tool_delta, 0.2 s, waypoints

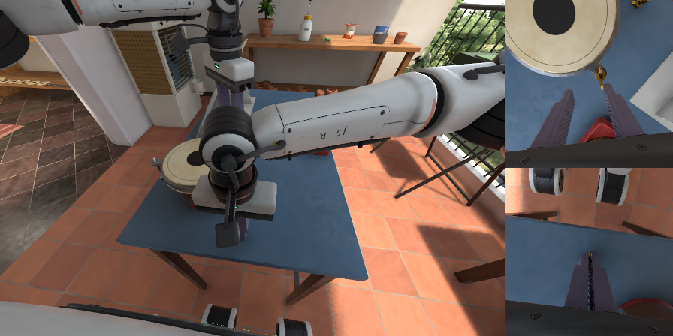R -27 376 158, 0 100 0, -99 0 14, 3. L -53 253 397, -1 100 0, -60 0 80, 45. Base. Head 8 46. Camera 406, 0 72 69, 100 0 0

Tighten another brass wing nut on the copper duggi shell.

R500500500500500500497 L502484500500500500499 B500500500
